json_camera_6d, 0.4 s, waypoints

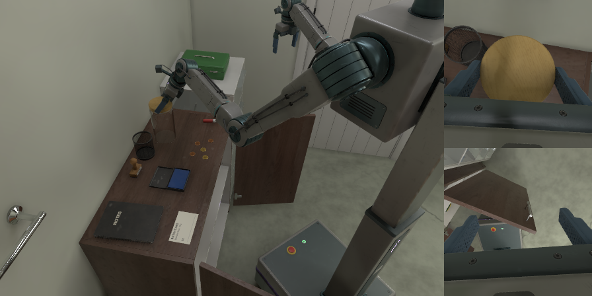R 300 -483 1541, 0 73 69, 83 -38 41, 110. L -257 -190 1356, -58 55 60, 10 -68 73, 98. Camera 1788, 1 -73 -69
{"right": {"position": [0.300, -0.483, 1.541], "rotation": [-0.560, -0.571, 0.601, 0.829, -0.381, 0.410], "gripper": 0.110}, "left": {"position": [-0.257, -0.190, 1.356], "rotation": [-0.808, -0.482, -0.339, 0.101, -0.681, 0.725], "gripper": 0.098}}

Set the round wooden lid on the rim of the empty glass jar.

{"right": {"position": [0.300, -0.483, 1.541], "rotation": [-0.560, -0.572, 0.600, 0.829, -0.381, 0.410], "gripper": 0.110}, "left": {"position": [-0.257, -0.183, 1.364], "rotation": [-0.808, -0.482, -0.340, 0.102, -0.682, 0.724], "gripper": 0.088}}
